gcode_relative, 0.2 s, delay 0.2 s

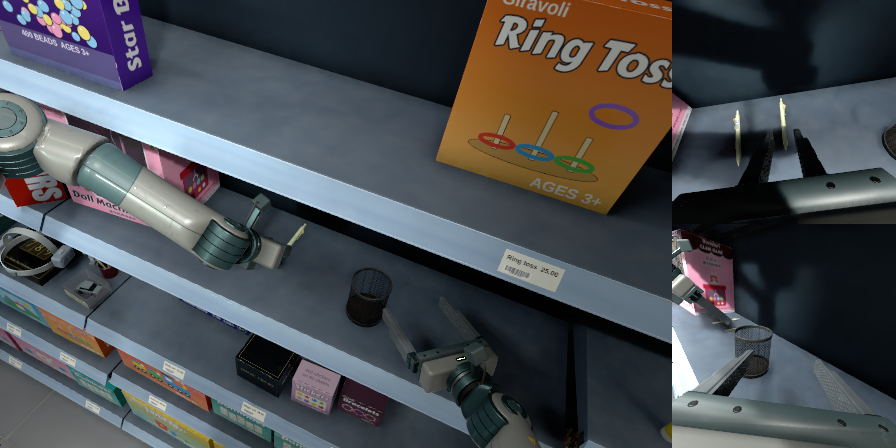R 702 -397 78, 73 63 -26, 65 -76 0, 111. L 735 -70 55, 71 0 -70, -1 -100 0, 36. Camera 171 -382 752, 69 23 -69, 40 -91 11

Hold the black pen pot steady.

T1 G91 G1 X-3.3 Y26.3 Z-5.0 A0.0 B0.0 C1.1 S111.3
T2 G91 G1 X4.4 Y0.7 Z-9.1 A0.4 B1.7 C-0.2 S33.2
